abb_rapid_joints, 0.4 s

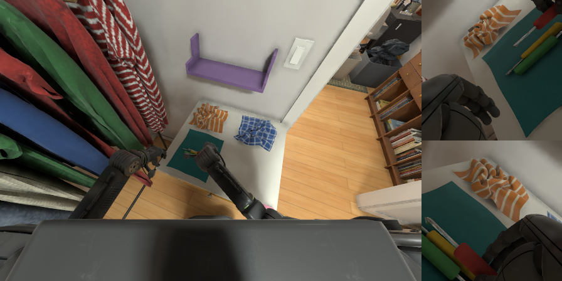R joints 6 -1 -43 103 -23 -80 60, 436 43 882, 3 15 -99, 97 -25 0, 11, tips 14 26 104, 17 50 105, 4 49 105, -10 47 102, -24 45 92. L joints -14 36 -8 124 29 -63 3, 397 247 893, 1 0 -100, -93 38 -1, 29, tips 12 -18 105, 18 -60 105, 3 -60 105, -11 -60 102, -23 -62 92. Torso joints 838. Base. Head 0 57. Camera 126 26 1497, 54 -1 -84, 0 -100 2
T_ROB_R: MoveAbsJ [5.6,-0.9,-43.0,102.6,-23.2,-79.9,59.8], vmax, fine, tool0;
T_ROB_R: g_MoveTo 11.3;
T_ROB_R: Set_thumb [13.6,25.5,104.4];
T_ROB_R: Set_index [17.5,50.2,105.1];
T_ROB_R: Set_middle [3.9,48.5,105.0];
T_ROB_R: Set_ring [-10.4,46.7,101.7];
T_ROB_R: Set_little [-23.6,45.2,91.8];
T_ROB_L: MoveAbsJ [-14.2,35.8,-8.0,123.7,29.5,-62.6,3.2], vmax, fine, tool0;
T_ROB_L: g_MoveTo 28.6;
T_ROB_L: Set_thumb [12.5,-18.4,104.8];
T_ROB_L: Set_index [18.0,-59.6,105.1];
T_ROB_L: Set_middle [3.2,-59.7,105.4];
T_ROB_L: Set_ring [-10.6,-60.3,102.0];
T_ROB_L: Set_little [-22.8,-61.6,91.8];
Set_torso [838.5];
Set_base [0.0,0.0,0.0];
Set_head [0.1,57.3];

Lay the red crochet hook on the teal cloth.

T_ROB_R: MoveAbsJ [13.0,-3.9,-49.7,91.6,-22.2,-79.1,68.4], vmax, fine, tool0;
T_ROB_R: g_MoveTo 0.0;
T_ROB_R: Set_thumb [13.1,39.6,99.7];
T_ROB_R: Set_index [17.0,41.7,102.3];
T_ROB_R: Set_middle [3.2,44.8,103.2];
T_ROB_R: Set_ring [-10.2,44.9,101.0];
T_ROB_R: Set_little [-23.6,45.2,91.9];
T_ROB_L: MoveAbsJ [-14.3,35.8,-7.9,123.8,29.5,-62.6,3.2], vmax, fine, tool0;
T_ROB_L: g_MoveTo 29.1;
T_ROB_L: Set_thumb [12.7,-18.8,104.8];
T_ROB_L: Set_index [18.0,-59.7,105.1];
T_ROB_L: Set_middle [3.2,-58.9,105.3];
T_ROB_L: Set_ring [-10.6,-60.8,101.8];
T_ROB_L: Set_little [-23.3,-61.5,91.8];
